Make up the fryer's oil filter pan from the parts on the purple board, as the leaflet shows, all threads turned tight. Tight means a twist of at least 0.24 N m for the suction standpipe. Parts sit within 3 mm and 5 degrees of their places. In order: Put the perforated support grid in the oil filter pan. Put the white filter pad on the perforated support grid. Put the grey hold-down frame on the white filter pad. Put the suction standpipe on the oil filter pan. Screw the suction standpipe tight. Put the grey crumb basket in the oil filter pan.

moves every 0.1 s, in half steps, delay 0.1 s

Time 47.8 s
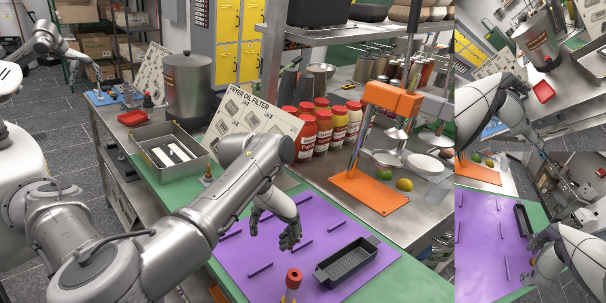C530 R530630378484599503597516483050t513518634i525584636m506584635r488584632e468582307 L353609572500600500428500430104t509510633i525388635m507387635r489387631e266611533

R546504408499514502500e473500480
R535502426499512502500
R525500447500508500500
R513500471
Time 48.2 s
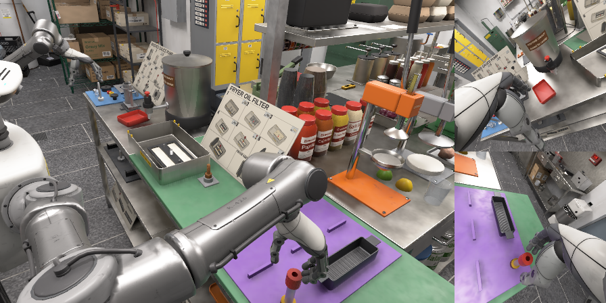C530 R539631360483598505595518474050t513518634i525584636m506584635r488584632e462582302 L353609572500600500428500430104t509510633i525388635m507387635r489387631e266611533

R502498490498502499500
R498498499
hold
hold
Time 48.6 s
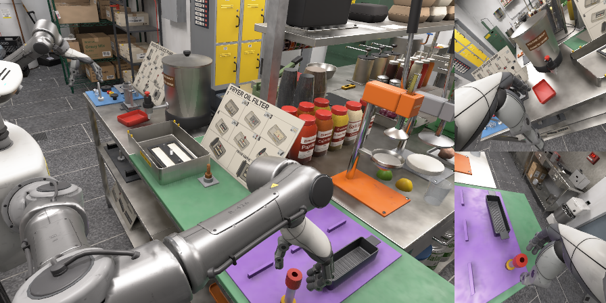C530 R540631358483598505594518473050t513518634i525584636m506584635r488584632e462581302 L353609572500600500428500430104t509510633i525388635m507387635r489387631e266611533

hold
hold
hold
R497498503
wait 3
